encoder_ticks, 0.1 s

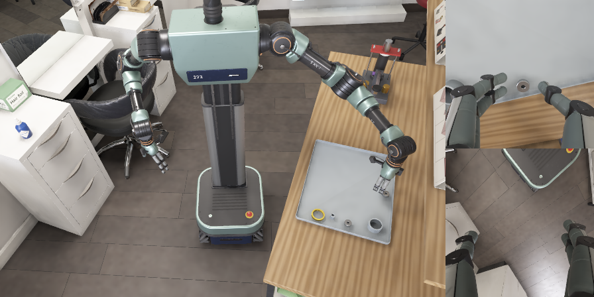R joints -49 31 119 22 -68 -34, 159 -338 817, 0 0 -100, 64 77 0, 126, tips 0 -75 146, 12 74 147, -12 74 147. L joints 7 55 61 -125 80 118, 395 645 913, 0 0 -100, -78 63 0, 47, tips 0 37 145, 12 -27 146, -12 -27 146. Torso joints 850. Base. Camera 1191 76 2129, -64 -5 -77, 0 100 -6
1494,2406,3406,2295,1278,1661,126,0,-75,146,12,74,147,-12,74,147,2128,2669,2742,628,2963,3387,47,0,37,145,12,-27,146,-12,-27,146,850,0,0,2048

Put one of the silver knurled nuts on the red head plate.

1494,2406,3406,2295,1277,1661,126,0,-75,146,12,74,147,-12,74,147,2171,2650,2675,601,2947,3439,36,0,30,145,12,-25,147,-12,-25,147,850,0,0,2048
